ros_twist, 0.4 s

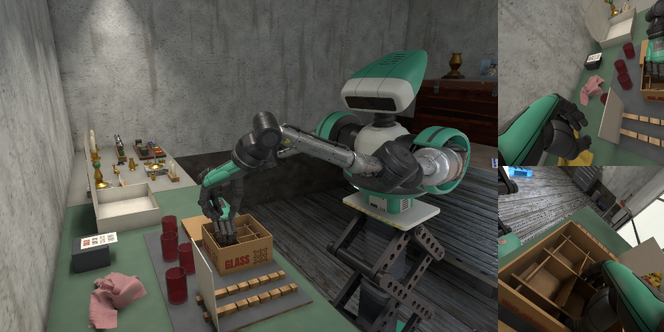R 545 -207 73, 0 2 -100, 2 100 2, 67, tips 15 6 124, 21 88 125, 4 87 125, -12 86 122, -28 84 109. L 694 120 331, 0 0 -100, -65 76 0, 15, tips 15 -32 124, 22 -62 126, 4 -62 126, -13 -62 121, -28 -64 109. Base. Camera 975 748 651, -46 -84 -29, -87 49 -2

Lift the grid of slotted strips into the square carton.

right_twist: {linear: {x: 0.000, y: 0.000, z: -0.007}, angular: {x: 0.00, y: 0.00, z: 0.00}}
right_gripper: {position: 0.072}
right_thumb: {thumb_x: 0.000, thumb_y: -0.034, thumb_z: 0.000}
right_index: {index_x: 0.000, index_y: 0.019, index_z: 0.000}
right_middle: {middle_x: -0.002, middle_y: 0.016, middle_z: 0.002}
right_ring: {ring_x: -0.002, ring_y: 0.010, ring_z: 0.000}
right_little: {little_x: 0.000, little_y: 0.007, little_z: 0.000}
left_twist: {linear: {x: 0.000, y: 0.000, z: 0.000}, angular: {x: 0.00, y: 0.00, z: 0.00}}
left_gripper: {position: 0.015}
left_thumb: {thumb_x: 0.000, thumb_y: 0.000, thumb_z: 0.000}
left_index: {index_x: 0.000, index_y: 0.000, index_z: 0.000}
left_middle: {middle_x: 0.000, middle_y: 0.000, middle_z: 0.000}
left_ring: {ring_x: 0.000, ring_y: 0.000, ring_z: 0.000}
left_little: {little_x: 0.000, little_y: 0.000, little_z: 0.000}
cmd_vel: {linear: {x: 0.000, y: 0.000}, angular: {z: 0.000}}
